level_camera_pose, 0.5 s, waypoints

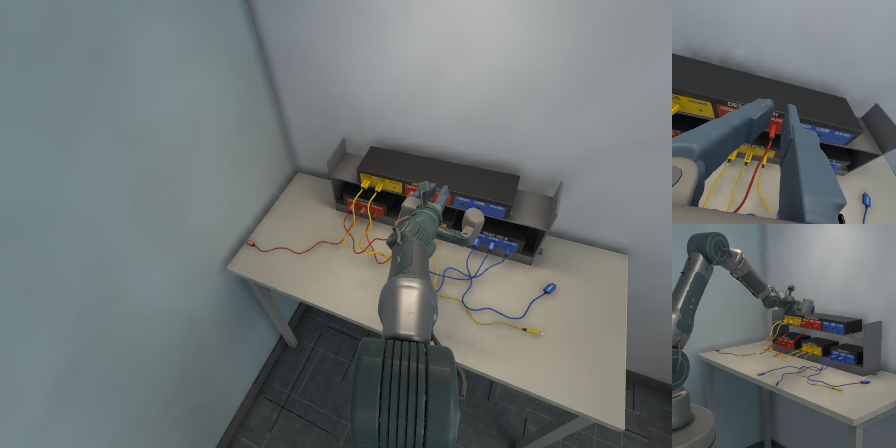R 177 678 632, 43 33 84, 89 4 -46, 15. Base. Camera 945, -10 77 63, 99 13 0
R544670408543533584589504454015 B500500500

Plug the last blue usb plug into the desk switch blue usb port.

R545669408 B502528500
